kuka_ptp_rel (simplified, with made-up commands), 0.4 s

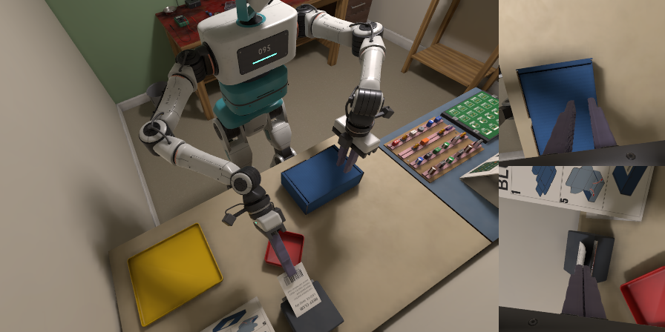R joints 82 46 -85 79 -132 48 -41, 743 -308 138, 78 -2 -63, -63 2 -78, 0. L joints 99 5 -97 54 -79 90 -42, 569 30 137, 0 -2 -100, 100 -2 0, 22. Torso joints 340. Base. Camera 868 -418 824, -55 22 -80, 50 86 -10

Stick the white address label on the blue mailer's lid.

R: PTP_REL {A1 2.49, A2 6.18, A3 1.70, A4 17.20, A5 -2.17, A6 10.24, A7 7.24}
R: GRIP(0.0)
L: PTP_REL {A1 0.01, A2 0.06, A3 0.01, A4 0.09, A5 0.00, A6 -0.01, A7 0.03}
